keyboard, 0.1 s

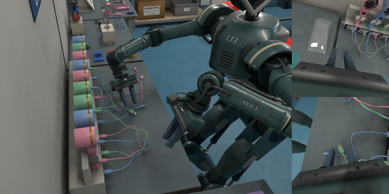R -73 736 1011, 30 86 -42, -82 1 -57, 35. L 62 571 603, -50 86 -11, -21 0 98, 23. Base. Camera 791, 0 57 82, 100 1 0

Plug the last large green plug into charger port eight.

R> f1
